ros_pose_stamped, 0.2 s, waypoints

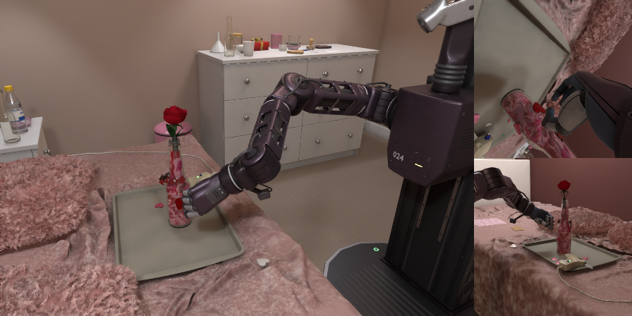R 672 -120 99, 24 -87 -43, 84 41 -37, 6, tips 14 26 91, 15 52 92, 5 36 62, -9 34 55, -18 34 49. Camera 861 524 514, -39 -82 -42, -91 42 1
pose: {position: {x: 0.6719, y: -0.1196, z: 0.0988}, orientation: {x: 0.362, y: 0.763, z: -0.407, w: 0.349}}
gripper: {position: 0.0059}
thumb: {thumb_x: 0.0144, thumb_y: 0.0259, thumb_z: 0.0907}
index: {index_x: 0.0152, index_y: 0.0524, index_z: 0.0919}
middle: {middle_x: 0.0052, middle_y: 0.0364, middle_z: 0.0622}
ring: {ring_x: -0.0087, ring_y: 0.0341, ring_z: 0.0551}
little: {little_x: -0.0184, little_y: 0.0339, little_z: 0.0489}

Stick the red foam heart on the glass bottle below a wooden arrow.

pose: {position: {x: 0.6661, y: -0.0855, z: 0.1284}, orientation: {x: 0.362, y: 0.763, z: -0.407, w: 0.349}}
gripper: {position: 0.0058}
thumb: {thumb_x: 0.0144, thumb_y: 0.0260, thumb_z: 0.0908}
index: {index_x: 0.0152, index_y: 0.0523, index_z: 0.0918}
ring: {ring_x: -0.0087, ring_y: 0.0340, ring_z: 0.0551}
little: {little_x: -0.0182, little_y: 0.0340, little_z: 0.0486}
